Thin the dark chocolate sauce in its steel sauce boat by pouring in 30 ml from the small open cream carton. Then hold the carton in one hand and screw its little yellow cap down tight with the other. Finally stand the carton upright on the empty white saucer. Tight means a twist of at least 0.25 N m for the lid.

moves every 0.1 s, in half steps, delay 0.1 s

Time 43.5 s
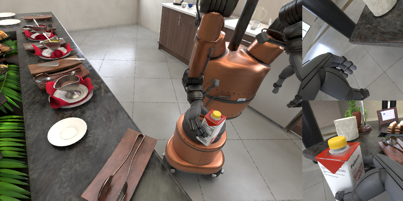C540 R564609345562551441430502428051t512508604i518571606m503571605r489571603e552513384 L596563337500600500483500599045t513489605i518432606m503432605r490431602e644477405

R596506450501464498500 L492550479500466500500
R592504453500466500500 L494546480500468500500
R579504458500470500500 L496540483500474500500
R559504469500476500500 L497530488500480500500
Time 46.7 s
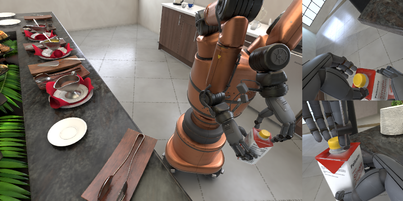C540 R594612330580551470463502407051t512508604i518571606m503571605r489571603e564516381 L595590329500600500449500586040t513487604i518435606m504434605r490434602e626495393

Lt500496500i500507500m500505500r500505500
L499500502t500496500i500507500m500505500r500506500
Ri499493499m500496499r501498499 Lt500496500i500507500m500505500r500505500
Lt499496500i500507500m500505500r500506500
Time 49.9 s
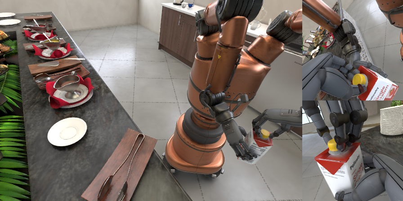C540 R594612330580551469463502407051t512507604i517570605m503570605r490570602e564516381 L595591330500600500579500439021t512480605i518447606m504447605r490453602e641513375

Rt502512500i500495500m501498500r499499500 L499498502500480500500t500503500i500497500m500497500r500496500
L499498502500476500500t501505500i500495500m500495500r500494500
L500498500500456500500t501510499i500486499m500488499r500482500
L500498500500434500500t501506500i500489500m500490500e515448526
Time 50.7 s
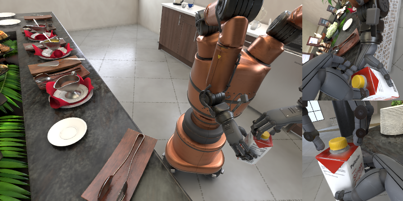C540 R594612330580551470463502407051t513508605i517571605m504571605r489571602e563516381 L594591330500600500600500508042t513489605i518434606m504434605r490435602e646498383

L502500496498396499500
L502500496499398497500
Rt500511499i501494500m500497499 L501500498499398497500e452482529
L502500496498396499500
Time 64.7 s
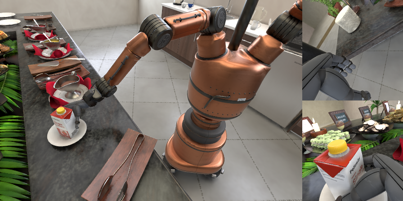C540 R425625361479554418404504527080t513489603i518588605m503590605r489590602e510547405 L633569334500600500551500586054t513494604i517428605m504428605r489427602e661473410

R503468519
R507452529
R511436540
R513426549
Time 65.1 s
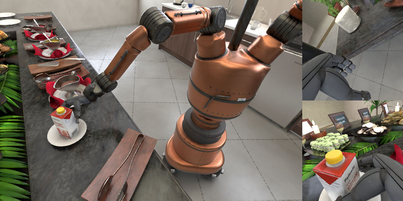C540 R426619365479554418404504528080t513489603i518588605m503590605r489590602e510539406 L632569334500600500551500586054t513494604i517428605m504428605r489427602e661473410

R514424554e507416518
R514424554
R512432547
R507448538
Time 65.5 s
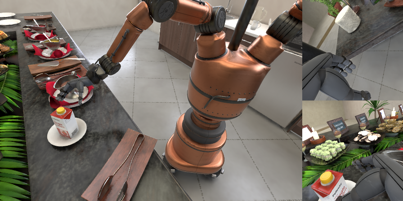C540 R429604376479554418404504528080t513489603i518588605m503590605r490590602e511522410 L632569334500600500551500586054t513494604i517428605m504428605r489427602e661473410

R506464527
R503482514
hold
hold
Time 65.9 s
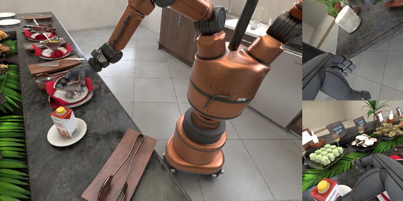C540 R430595382479553418404504527080t513489603i518588605m503590605r490590602e512513414 L633569334500600500551500586054t513494604i517428605m504428605r489427602e661473410

hold
hold
hold
hold
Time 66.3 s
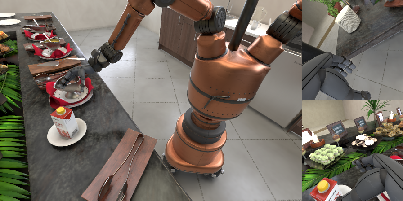C540 R430595382479554418404504527080t513489603i518588605m503590605r490590602e512513414 L632569334500600500551500586054t513494604i517428605m504428605r489427602e661473410

hold
hold
hold
hold
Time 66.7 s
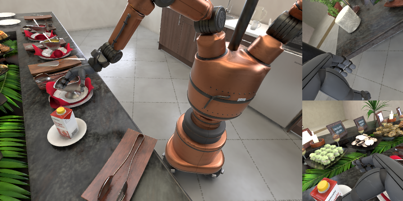C540 R430596382479554418404504527080t513489603i518588605m503590605r490590602e512513414 L632569334500600500551500586054t513494604i517428605m504428605r489427602e661473410

hold
hold
hold
hold
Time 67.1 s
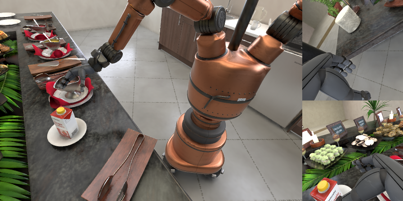C540 R430596382479554418404504527080t513489603i518588605m503590605r490590602e512513414 L632569334500600500551500586054t513494604i517428605m504428605r489427602e661473410

hold
hold
hold
hold
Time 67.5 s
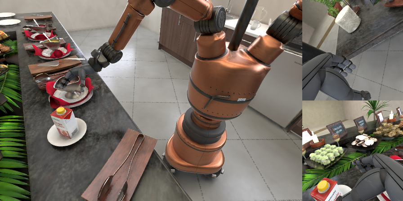C540 R430596382479554418404504527080t513489603i518588605m503590605r490590602e512513414 L632569334500600500551500586054t513494604i517428605m504428605r489427602e661473410

hold
hold
hold
hold
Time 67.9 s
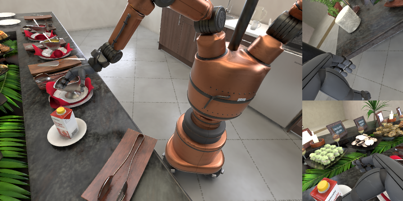C540 R430596382479554418404504527080t513489603i518588605m503590605r490590602e512513414 L632569334500600500551500586054t513494604i517428605m504428605r489427602e661473410

hold
hold
hold
hold
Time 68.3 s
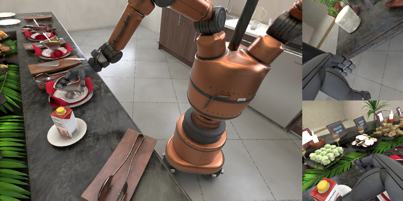C540 R430596382479554418404504527080t513489603i518588605m503590605r490590602e512513414 L632569334500600500551500586054t513494604i517428605m504428605r489427602e661473410

hold
hold
hold
hold
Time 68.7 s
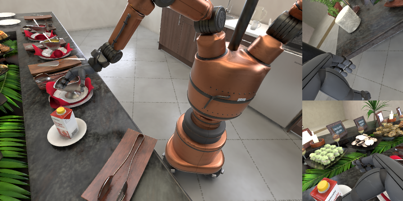C540 R430596382479554418404504527080t513489603i518588605m503590605r490590602e512513414 L633569334500600500551500586054t513494604i517428605m504428605r489427602e661473410

done
